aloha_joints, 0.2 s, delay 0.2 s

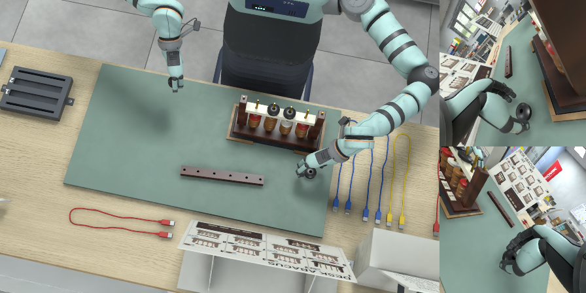R joints 116 102 -77 136 111 -77 71, 457 -234 988, 0 0 -100, 96 28 0, 23, tips 13 20 104, 18 53 105, 3 59 105. L joints 83 66 -52 91 122 -76 -1, 607 180 897, 0 0 -100, -47 88 0, 49, tips 12 -9 104, 18 -70 106, 3 -70 105. Torso joints 131. Base. Camera 1327 0 2583, -40 -5 -92, -18 98 3
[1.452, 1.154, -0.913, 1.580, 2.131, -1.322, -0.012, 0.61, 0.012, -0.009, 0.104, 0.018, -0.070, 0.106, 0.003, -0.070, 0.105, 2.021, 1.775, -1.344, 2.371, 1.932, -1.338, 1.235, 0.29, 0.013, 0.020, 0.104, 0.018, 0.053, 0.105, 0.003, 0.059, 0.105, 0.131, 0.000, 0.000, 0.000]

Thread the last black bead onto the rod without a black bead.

[1.452, 1.155, -0.912, 1.582, 2.131, -1.322, -0.012, 0.61, 0.012, -0.008, 0.104, 0.018, -0.071, 0.106, 0.003, -0.070, 0.105, 2.205, 1.450, -1.340, 2.253, 2.020, -1.537, 1.543, 0.10, 0.014, 0.035, 0.100, 0.017, 0.045, 0.102, 0.004, 0.050, 0.102, 0.131, 0.000, 0.000, 0.000]
